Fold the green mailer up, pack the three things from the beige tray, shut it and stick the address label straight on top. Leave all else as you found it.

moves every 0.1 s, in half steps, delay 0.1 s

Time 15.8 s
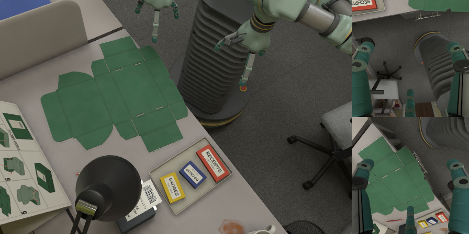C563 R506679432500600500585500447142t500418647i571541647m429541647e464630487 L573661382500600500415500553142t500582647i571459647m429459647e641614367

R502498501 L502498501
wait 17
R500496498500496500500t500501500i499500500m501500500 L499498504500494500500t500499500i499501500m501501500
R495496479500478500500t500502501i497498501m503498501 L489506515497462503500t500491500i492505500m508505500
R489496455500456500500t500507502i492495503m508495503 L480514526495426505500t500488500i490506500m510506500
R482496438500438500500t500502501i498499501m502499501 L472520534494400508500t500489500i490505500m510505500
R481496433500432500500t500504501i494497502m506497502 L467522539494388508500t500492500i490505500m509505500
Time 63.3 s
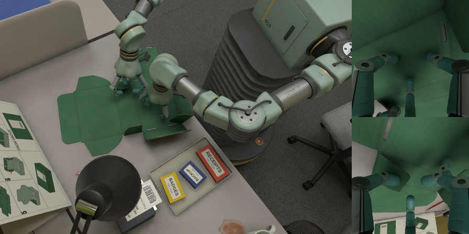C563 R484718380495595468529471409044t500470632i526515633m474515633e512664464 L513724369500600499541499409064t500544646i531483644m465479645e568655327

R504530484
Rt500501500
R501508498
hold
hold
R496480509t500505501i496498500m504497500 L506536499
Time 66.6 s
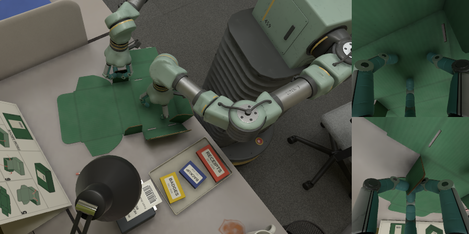C563 R473716395489598486529490405001t500489631i506505629m494505630e511657466 L513724369499600498541499409064t500544646i531483644m465479645e568655327

R531482509499500502500i485490486m516490485
R544478511499500504500
R558480516499500504500
R569486520499500504500t500514489m516490485
R575496520499502504500
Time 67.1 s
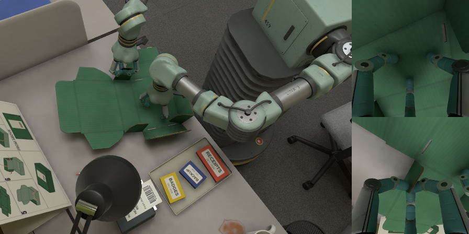C563 R479712397486598485530490405001t500489632i505504630m493504630e510655471 L513724370500600498541499409064t500544646i532483644m466479645e568655327

R578508521499502504500
R573522520499502504500
R567532518499500502500
R555538515499500502500
R542538512
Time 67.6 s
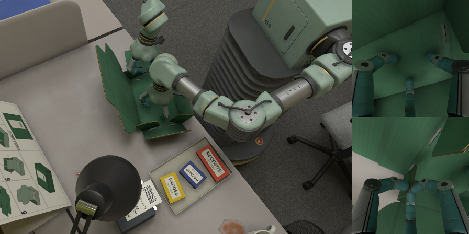C563 R493714401482597484530490405001t500489632i505505630m494505630e510658480 L513724370500600498540499409064t500544646i532483644m466479645e568655327

R529530509
hold
hold
hold
R484488496501502496500
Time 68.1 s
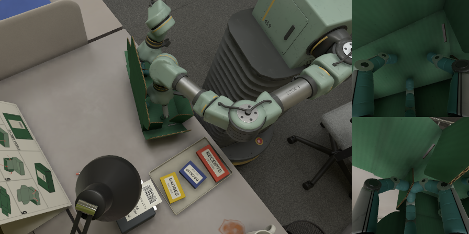C563 R498718402481597483530490405001t500489632i505505630m494505630e511661482 L513724370500600498541499409064t500544646i532483644m466479645e568655327

R466472490t500511492i489492489m512492489
R447462485500502494500t500504498i496497497m505497497
R437466481502502493500t500499500i501500500m499500500
R442474482t500497501i502501500m498501500
R454476483501500496500t500499500i500500499m500500499
